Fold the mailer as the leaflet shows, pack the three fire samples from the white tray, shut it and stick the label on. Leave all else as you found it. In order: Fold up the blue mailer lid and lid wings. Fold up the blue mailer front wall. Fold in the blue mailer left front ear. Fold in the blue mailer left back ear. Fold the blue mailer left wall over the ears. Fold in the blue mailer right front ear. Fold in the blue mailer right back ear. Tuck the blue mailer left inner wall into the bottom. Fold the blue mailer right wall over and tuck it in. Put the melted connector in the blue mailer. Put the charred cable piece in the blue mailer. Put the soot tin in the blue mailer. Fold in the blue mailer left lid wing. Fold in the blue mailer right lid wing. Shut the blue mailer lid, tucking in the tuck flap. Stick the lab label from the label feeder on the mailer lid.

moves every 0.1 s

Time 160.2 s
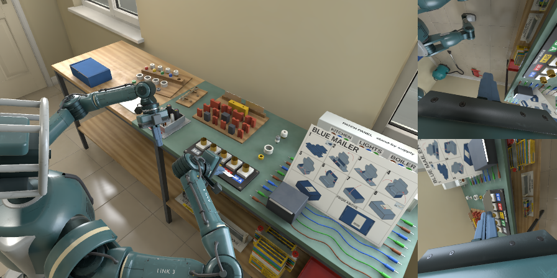C543 R511689414552567554453575452000e508668314 L451695448520586453582512556000e369669474

B505524500
B506525499
B506527499
B506528500
B505529500
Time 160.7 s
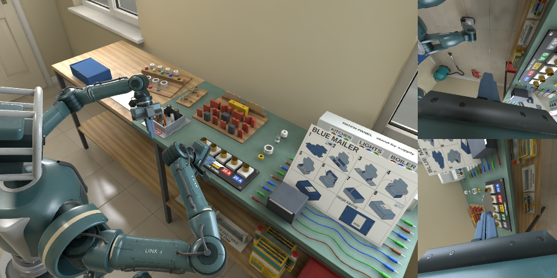C543 R503689425552567554453575452000e499668325 L443695460520586453582512556000e361669485

B506529500
B506530499
B507531499
B507532499
B507533500
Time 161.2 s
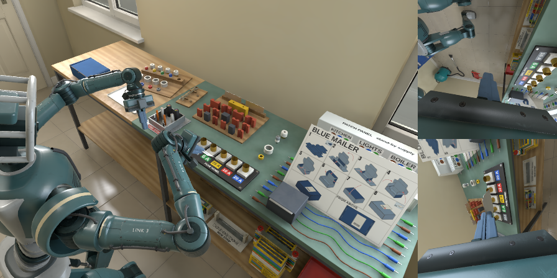C543 R493689439552567553453575452000e489668339 L433695473520586453582512556000e351669499

B507534500
B507535500
B507535499
B507535499
B507536499
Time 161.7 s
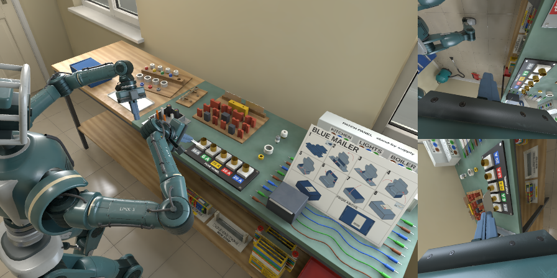C543 R482689454552567553453575453000e478668354 L422695488520586453582512556000e340669514

B508537500
B508538500
B508539499
B508539499
B508539499
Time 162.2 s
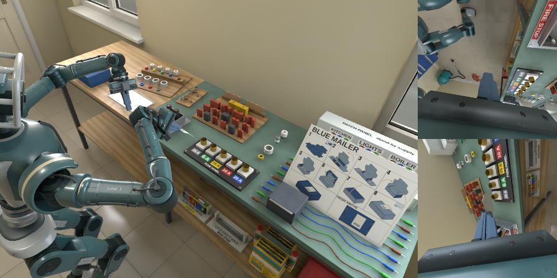C543 R470689471552567553453575453000e466668370 L409695505520586453582512556000e328669531

B508539500
B508540500
B508541499
B509541499
B509541499
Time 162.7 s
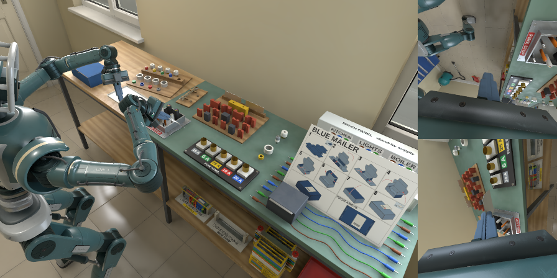C543 R457689488552567553453575453000e453668388 L397695523519586453582512556000e316669549

B509541500
B508542499
B508542499
B509542499
B509542500
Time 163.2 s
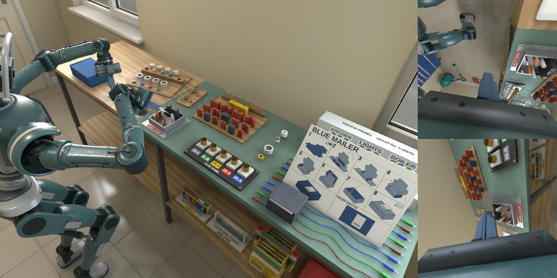C543 R444689506552567553453575453000e439668406 L384695541519586453582512555000e303669567

B509542500
B509542499
B509542499
B508543499
B508543500
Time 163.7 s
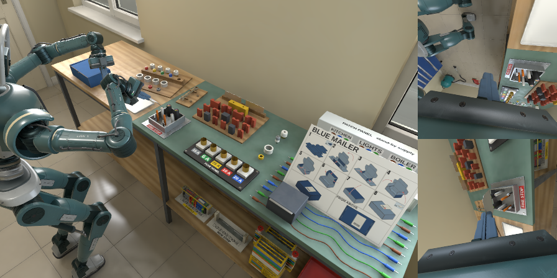C543 R430689525553567553453575453000e426668425 L370695560519586453583512555000e289669586

B509542500
B509542499
B509542499
B508542499
B508541500
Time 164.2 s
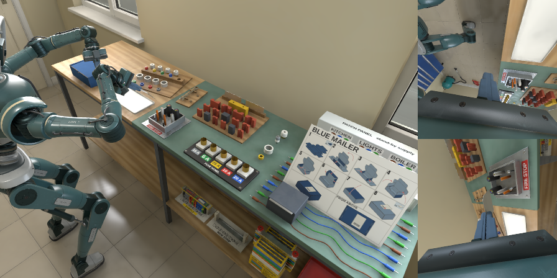C543 R417689543553567553453575453000e412668443 L357695579519586453583512555000e276669605

B509541499
B509540499
B508540499
B508540500
B508540500
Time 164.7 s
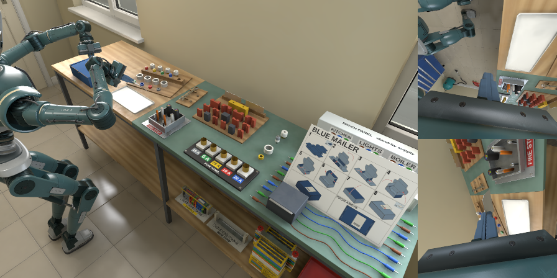C543 R404689561553567553453575453000e399668461 L345695596519586453583512555000e264669623

B508539499
B508539499
B508538499
B508537500
B508537500
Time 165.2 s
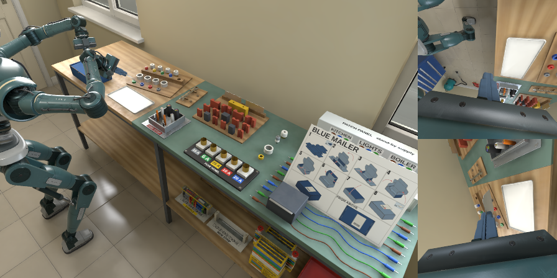C543 R392689578553567553452575453000e387668478 L333695613519586453583512555000e252669640

B508537500
B507536499
B507535499
B507534499
B507533500
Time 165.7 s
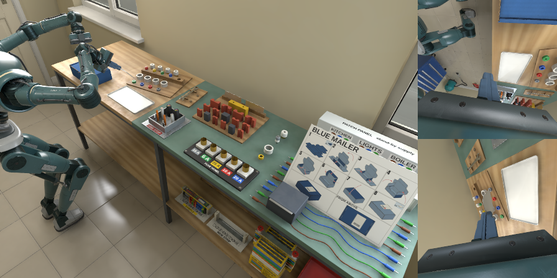C543 R382689593553567552452575453000e376668493 L322695629519586453583512554000e241669656

B507532500
B506532499
B506531499
B506530500
B506529500
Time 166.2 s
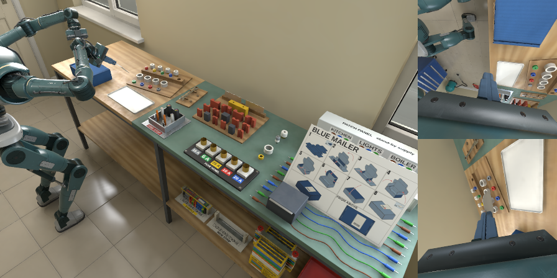C543 R372689607553567552452575453000e366668507 L312695643519586453583512554000e231669670

B506529499
B506528499
B506526500
B505525500
B505524500
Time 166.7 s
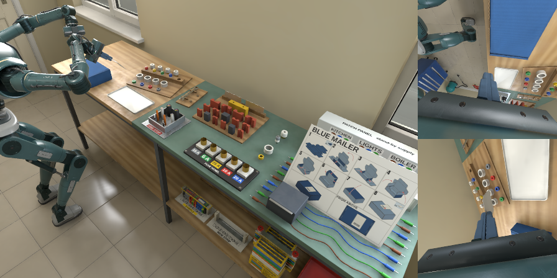C543 R364689619553567552452575454000e357668519 L304695655519586453583512554000e223669683

B505524499
B505522499
B504521500
B504520500
B504519500
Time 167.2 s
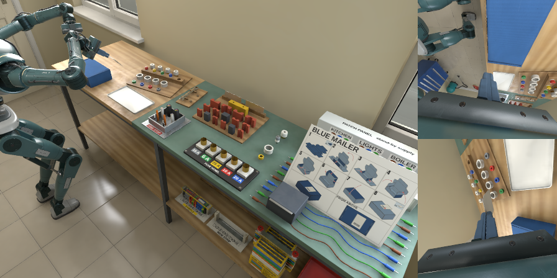C543 R357689628553567552452575454000e350668529 L298695664519586453583512554000e216669692

B504518500
B503517500
B503516499
B503514499
B503513500
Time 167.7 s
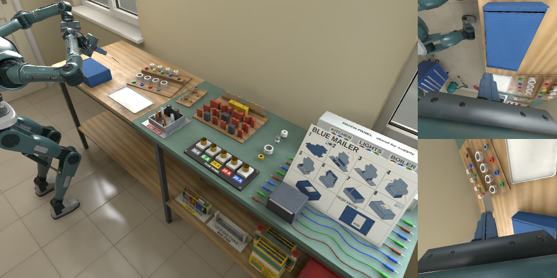C543 R352689635553567552452575454000e345668536 L293695671518586453583512554000e211669700

B502512500
B502511500
B502509500
B502508500
B502507500
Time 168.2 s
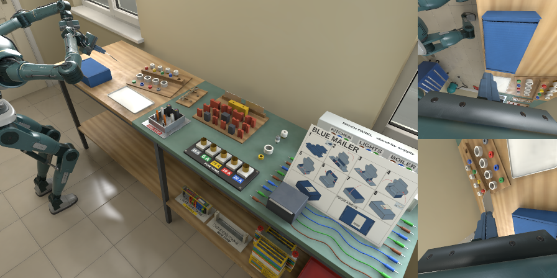C543 R349689640553567552452575454000e342668541 L290695676518586453583512554000e208669704

B501506500
B501505500
hold
B500502500
hold
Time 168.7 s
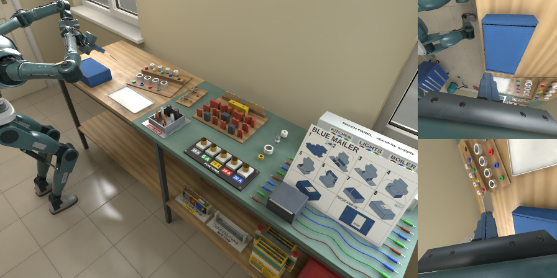C543 R348689641553567552452575454000e341668543 L289695677518586453583512554000e207669706

hold
hold
hold
R483509510503499497500e502500509 L503510501
R466518520505498495500 L506520503500499500500
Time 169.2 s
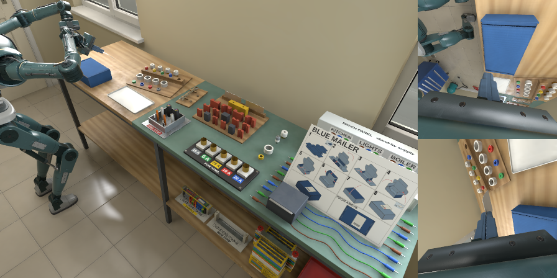C543 R343692644555564554455577455000e341668544 L289697677518586453583512554000e207669706

R458523525506498494500e503517535 L508525504500498500500e501506500
R459523525507498494500e500532540 L508525504e503511499
R459521524507498493500e496543543 L509522504500499500500
R459521523507498493500e489549544 L509523504500498500500
R458522522507498494500e482555541 L508524504
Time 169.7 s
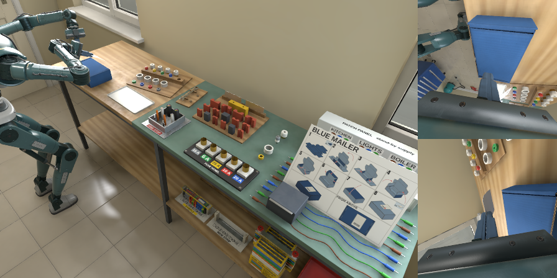C543 R321704657559550563466587464000e339686565 L294710679520586453582512557000e209674706

R458523519507499494500e475557536 L507522503501498500500
R458525516508500494500e469557531 L504514502
R461523514507500494500e466552524
R476514508504500496500e477533512
R491504503502500498500 L500499500
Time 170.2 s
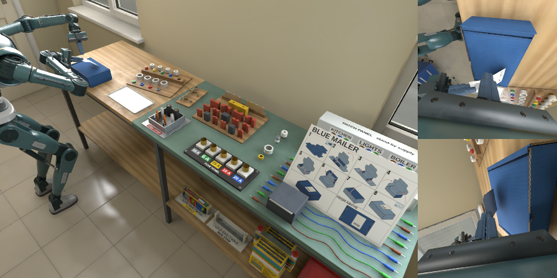C543 R303714664563538568474592472000e325712580 L295715680520586454581512558000e210677705

R500500500
hold
hold
hold
hold
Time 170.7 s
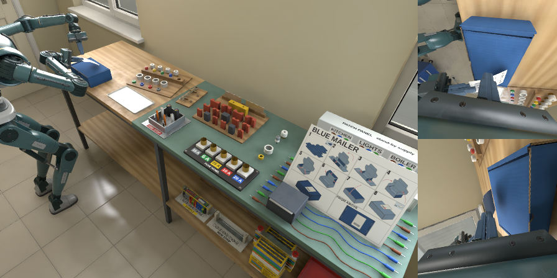C543 R303714663563538568474593473000e324712580 L295715680520586454581512558000e210677705

R501500501
hold
R501500500
hold
hold
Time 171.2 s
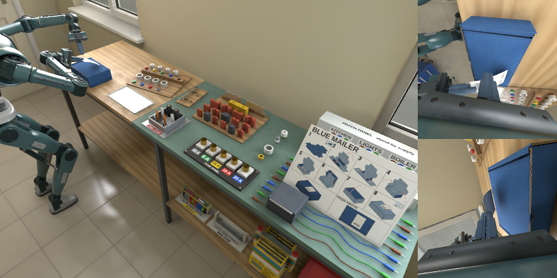C543 R304714664563538568474593473000e324712579 L295715680520586454581512558000e210677705

R499508500e495509496
R499517499e490519491
R498520498e487523488
R497519497500501500500e486522488 L502501497
R496517496e485520488 L511509483
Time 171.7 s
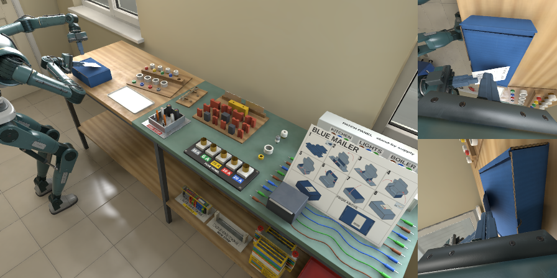C543 R303723663564538567474593473000e320721575 L296715679521586454581512558000e210677705

R496516496e486520487 L521519468500501500500
R497515497e486519487 L524524461
R498513497e487516488 L520525465
R499508498e492510492 L510524478
L502523490
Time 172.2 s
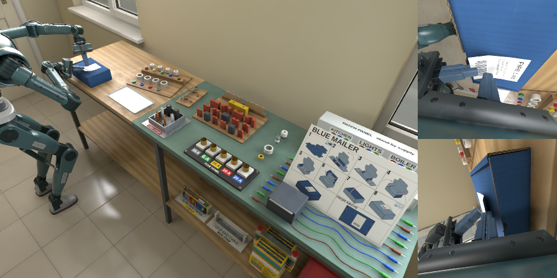C543 R302729661563538567474593473000e313729569 L305728663520586454581512557000e220682699

L499520497
L499514500
L499510501
R499495501 L500508502
L504507506
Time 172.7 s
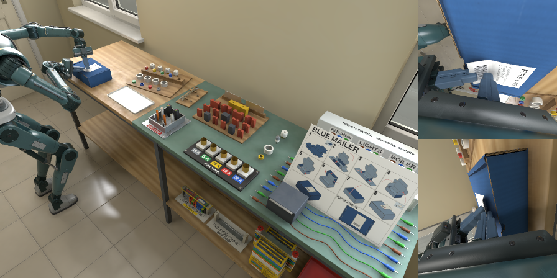C543 R302730661563539567473592471000e313729569 L305731662520586453581512557000e220685699

L509507511
L512506515
L513506516
L514507519
L514507519
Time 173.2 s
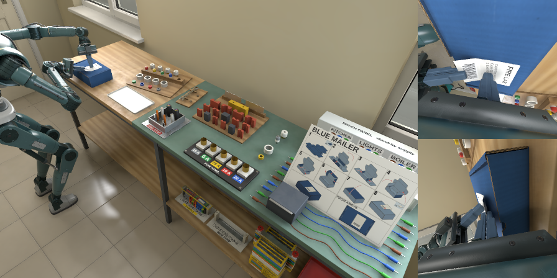C543 R302730662564538567474592472000e313729570 L310731668519585451582514556000e224685696

L514506518
L513506517503499499500
R496498497 L509506514
hold
hold
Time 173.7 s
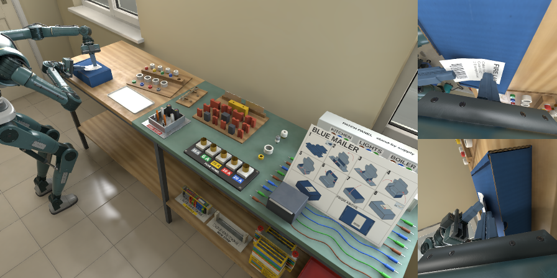C543 R302729662564537567475593473000e313729570 L314731672519586452582513556000e229684693

hold
L504505508
R496502497500500501510 L506505509
R497501497500500501508 L505505509
R499500499499500501508e495505497 L502505505
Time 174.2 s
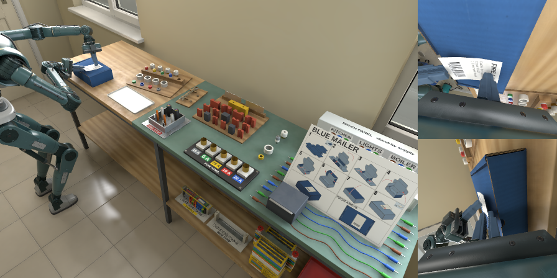C543 R301728661564537568475593473006e313729569 L316731674520586453582512556000e230683692

R501500501e493506497 L499505501
R501500501e493506497 L498505500
R502500501500500500500e496504498
R500500500
R496498496e493506497
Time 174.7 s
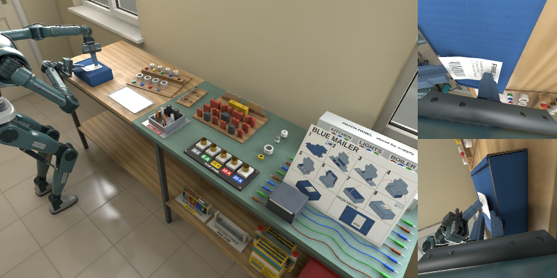C543 R302728661563537568474593473014e310732568 L316731674521586453582511557000e230683692

R491497491e486511493
R489497488e482514491
R489496487e480515491 L498504499
R486492485e475517491 L494497495
R484489483e471516492 L488491489
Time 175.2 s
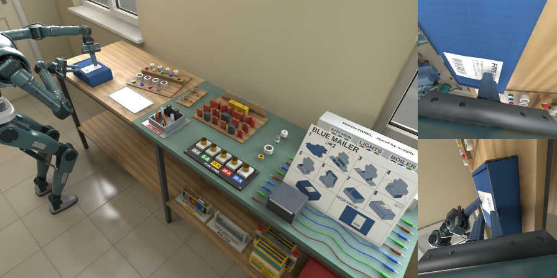C543 R295725654563538568474593472014e300739564 L314730672520586454581511557000e229683693

R489491488e480510495 L482491480
R496497495 L477496474
L478503475e481502512
L482507480e487502508
L489510488
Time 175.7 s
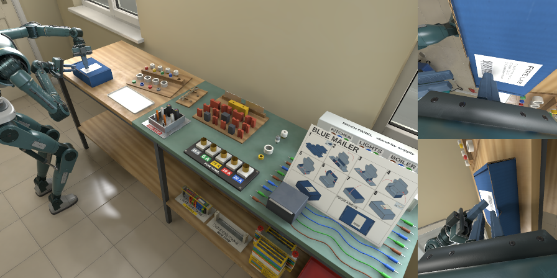C543 R293723652563538568474593472014e295741563 L304730661520587454581511557000e219684699

L496512496
L500509500
L500505500
L498499498
L494492494
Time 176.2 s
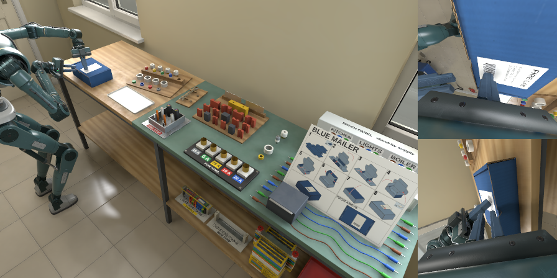C543 R293724652563538568474593472014e295741562 L303731660520586454581511557000e218685700

L492494491
L492501491
L494509494
L498510498
L500507500
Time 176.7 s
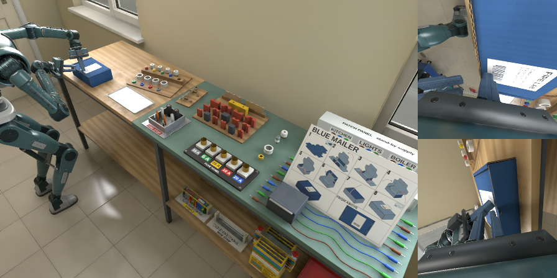C543 R293723652563538568474593472014e295741563 L300731657521586454581511557000e216686701

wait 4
R500501500
L500506500500500501500
hold
hold
L495489509500500501510
R500499501501500500513 L489473520500500501516
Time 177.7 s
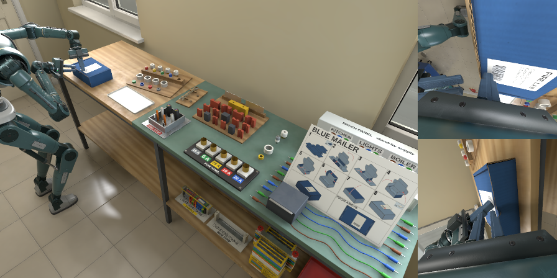C543 R293724652563538568474593472014e295741562 L299730658520586454581512557001e215685701

R500489501503500497500 L483467531
R500479500505500495521 L478474536500500500518e474485513
R500474500507500494500 L476479539
R500475500507500494500 L476480540499500500515
R500484500504500496500e504497505 L476480540
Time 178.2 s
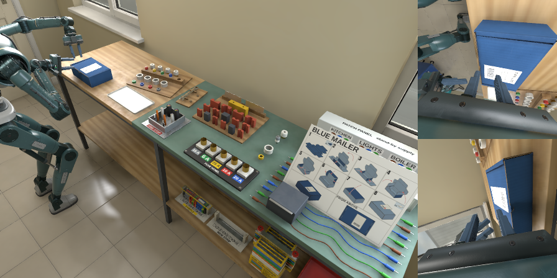C543 R293714652566526571482597481040e296741565 L288716677520586454581511557037e202678707

Re503498503 L478481537
L486488523
hold
L500500501
hold
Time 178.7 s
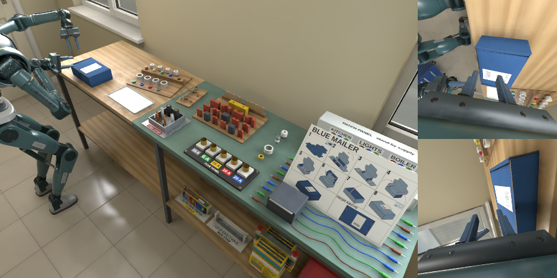C543 R293712652566524571483597482040e296740565 L282711687520586453581512557040e197676709

hold
hold
hold
hold
hold
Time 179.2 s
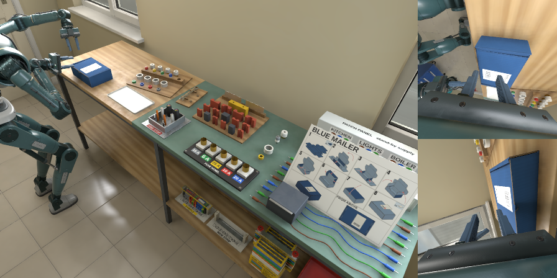C543 R293712652566524571483597482040e296740565 L282711687520586453581512557040e197676709

hold
hold
hold
hold
hold
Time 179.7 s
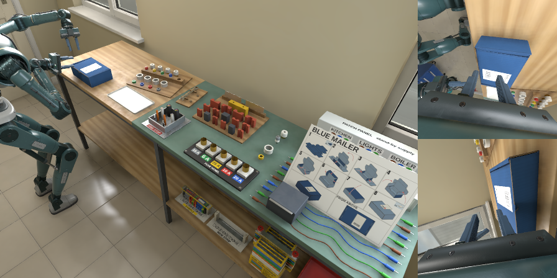C543 R293712652566524571483597482040e296740565 L282711687520586453581512557040e197676709

done
